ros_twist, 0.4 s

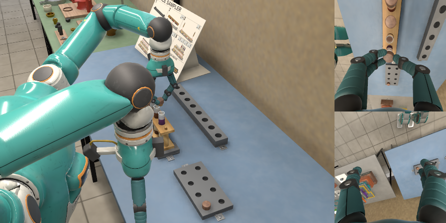R 328 -293 344, 0 0 -100, 0 100 0, 126, tips 0 -75 146, 12 74 147, -12 74 147. L 414 251 195, -1 -2 -100, 96 29 -2, 13, tips 0 14 143, 12 -15 146, -12 -17 146. Base. Camera 336 -743 856, 8 81 -58, 99 -11 -1

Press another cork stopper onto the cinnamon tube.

right_twist: {linear: {x: 0.000, y: 0.000, z: 0.000}, angular: {x: 0.00, y: 0.00, z: 0.00}}
right_gripper: {position: 0.126}
right_thumb: {thumb_x: 0.000, thumb_y: 0.000, thumb_z: 0.000}
right_index: {index_x: 0.000, index_y: 0.000, index_z: 0.000}
right_middle: {middle_x: 0.000, middle_y: 0.000, middle_z: 0.000}
left_twist: {linear: {x: -0.019, y: 0.057, z: -0.028}, angular: {x: 0.01, y: 0.01, z: 0.00}}
left_gripper: {position: 0.000}
left_thumb: {thumb_x: 0.000, thumb_y: 0.000, thumb_z: 0.000}
left_index: {index_x: 0.000, index_y: 0.000, index_z: 0.000}
left_middle: {middle_x: 0.000, middle_y: 0.000, middle_z: 0.000}
cmd_vel: {linear: {x: 0.000, y: 0.000}, angular: {z: 0.000}}
